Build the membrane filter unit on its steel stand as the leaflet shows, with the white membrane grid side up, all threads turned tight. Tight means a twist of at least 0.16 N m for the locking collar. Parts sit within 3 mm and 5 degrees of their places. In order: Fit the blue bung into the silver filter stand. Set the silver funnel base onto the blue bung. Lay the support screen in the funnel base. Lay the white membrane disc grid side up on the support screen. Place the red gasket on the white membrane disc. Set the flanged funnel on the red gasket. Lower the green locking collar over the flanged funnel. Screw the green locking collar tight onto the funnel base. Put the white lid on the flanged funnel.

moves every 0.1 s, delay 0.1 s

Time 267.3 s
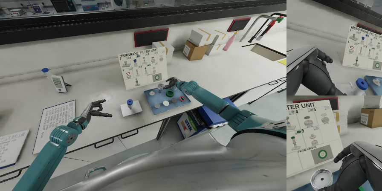C552 R543636382434569529540500592049t516503624i515590625m506544574e598591282 L444621321575550543549500413072t515512623i516394624m506456574e401604209

hold
Ri500501500m500500501
Rt500497501i501505501m499501512
Rt500491500i503511500m498509532
Rt500487499i505511499m498538546
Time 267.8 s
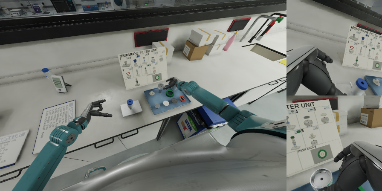C552 R543636382434569529540500592053t515501625i516594626m506543582e598591282 L444621321575550543549500413072t515512623i516394624m506456574e400604209

Rt500488498i505510498m499559537
Rm500552518
Rm501526501
Rt500499500m500510499
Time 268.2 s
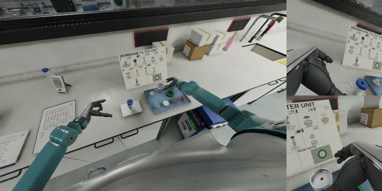C552 R543636382434569529540500592096t515488623i521606624m504601626e597591282 L444621321575550543549500413072t515512623i516394624m506456574e400604209

hold
hold
R495506502t500503501i500498501m500497500
R491513504500500499500t500508501i500492501m500491500
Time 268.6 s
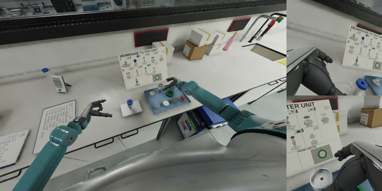C552 R543636382434569529540500592096t515487623i521606624m504606625e597591282 L444621321575550543549500413072t515512623i516394624m506456574e400604209

R487517506t500511501i500488501m500488500
R486517506t500512500i500488500m500488500
R489514504500501500500t500505501i500497501m500499500
R493509503t500519501i500489501m500494500
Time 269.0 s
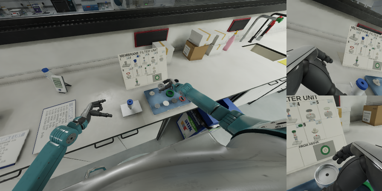C552 R538643384434570529540500592078t516500624i521593625m504593625e591595284 L444621321575550543549500413072t515512623i516394624m506456574e401604209

R497504502t500504500i500498500m500499500
Rt500516500i500490500m500493500
R500500500t500493499i500503499m500499500
hold
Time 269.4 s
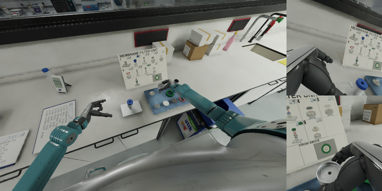C552 R537645385435570529541500591060t516512625i521586626m504589625e588597284 L444621321575550543549500413072t515512623i516394624m506456574e400604209

hold
Rt500498500i500501500m500499500
Rt500504500i500495500m500495500
hold
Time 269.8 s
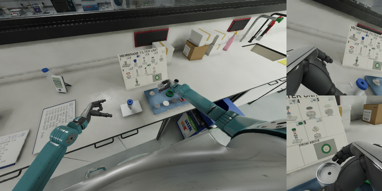C552 R537645385435570529541500591070t515504625i521590625m504589625e588597284 L444621321575550543549500413072t515512623i516394624m506456574e400604209

Ri500495500m500495500
Rt500504500i500495500m500495500
Ri500495500m500495500
Rt500504500i500495500m500495500
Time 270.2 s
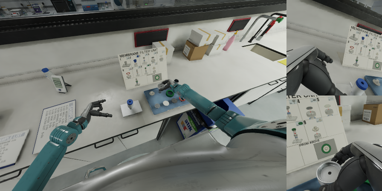C552 R537645385435570529541500591058t516509625i521582625m504582625e588597284 L444621321575550543549500413072t515512623i516394624m506456574e400604209

Rt499504500i500495500m500495500
Rt500499500i501500500m500495500
Rt500503500i500498500m500499500
Rt501510499i500495499m500498499
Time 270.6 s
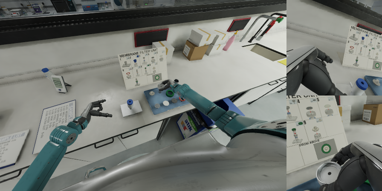C552 R537645385435570530541500591055t515510625i522580626m504578626e588597284 L444621321575550543549500413072t515512623i516394624m506456574e400604209

Rt501517498i499490499m500497499
Rt501517498m500495499
R500495500t501517498i499488499m500493499
R500487500
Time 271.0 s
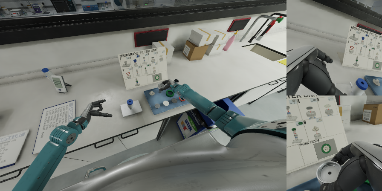C552 R537645385435570529541500591052t515512624i521579625m504579625e588597284 L444621321575550543549500413072t515512623i516394624m506456574e400604209

R500475500e512491503
R499465500e515487504
R494458496500499500500e513489503
R486455490e509492501
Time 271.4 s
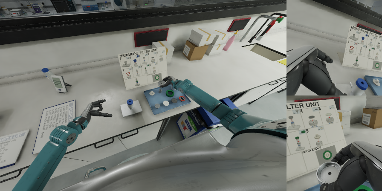C552 R536633385435570530541500591052t515512624i521579626m504578625e592594285 L444621321575550543549500413072t515512623i516394624m506456574e400604209

R476461483500498500500
R467469477500498500500
R461480473499497500500
R458488471500497500500
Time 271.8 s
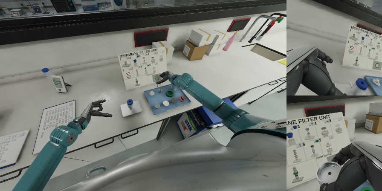C552 R525619377434570528539500592051t515512624i521579626m504578625e593593284 L444622321575550543549500413072t515512623i516394624m506456574e400604209

R457493470500497500500
R456497469500497500500e479515496
R456498469500497500500e477514497
R457498470500497501500e474515496
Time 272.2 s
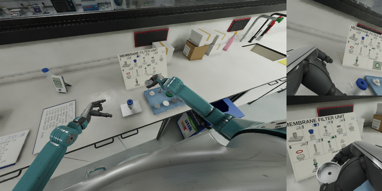C552 R506616364434570525535500594051t515512624i521579626m504578625e585599283 L444622321575550543549500413072t515512623i516394624m506456574e400604209

R457497469500497501500e472515495
R457497469500497500500e470513495
R458498471500497500500e470511495
R461498473499497500500
